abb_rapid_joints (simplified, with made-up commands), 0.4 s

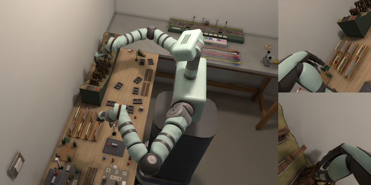R joints 70 60 -60 93 79 -79 75, 596 -233 178, 0 0 -100, 100 0 0, 11, tips 13 27 105, 17 51 105, 4 51 105. L joints 53 88 -40 131 93 -77 69, 430 260 233, 0 0 -100, -97 26 0, 50, tips 13 4 104, 13 -82 105, 5 -36 62. Torso joints 296. Base. Camera 189 984 1394, 6 -64 -76, -98 -17 7
T_ROB_R: MoveAbsJ [70.3,60.0,-59.8,93.1,78.9,-78.9,74.6], v10, fine, tool0;
T_ROB_R: g_MoveTo 11.5;
T_ROB_R: Set_thumb [12.6,26.7,104.7];
T_ROB_R: Set_index [17.4,50.6,105.0];
T_ROB_R: Set_middle [3.7,51.1,105.2];
T_ROB_L: MoveAbsJ [53.5,88.4,-40.0,130.8,92.7,-76.6,68.7], v10, fine, tool0;
T_ROB_L: g_MoveTo 49.9;
T_ROB_L: Set_thumb [12.6,3.6,104.5];
T_ROB_L: Set_index [13.1,-81.6,105.5];
T_ROB_L: Set_middle [5.5,-36.4,62.2];
Set_torso [295.7];
Set_base [0.0,0.0,0.0];

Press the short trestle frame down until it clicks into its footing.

T_ROB_R: MoveAbsJ [72.1,57.1,-60.5,93.1,78.7,-81.5,78.0], v60, fine, tool0;
T_ROB_R: g_MoveTo 10.6;
T_ROB_R: Set_thumb [12.4,27.2,104.5];
T_ROB_R: Set_index [17.9,50.8,105.1];
T_ROB_R: Set_middle [3.2,51.0,105.3];
T_ROB_L: MoveAbsJ [53.3,88.5,-40.0,130.7,92.6,-76.4,68.5], v10, fine, tool0;
T_ROB_L: g_MoveTo 50.4;
T_ROB_L: Set_thumb [12.7,4.2,104.4];
T_ROB_L: Set_index [13.0,-81.6,105.5];
T_ROB_L: Set_middle [5.5,-36.4,62.3];
Set_base [0.0,-0.1,0.0];
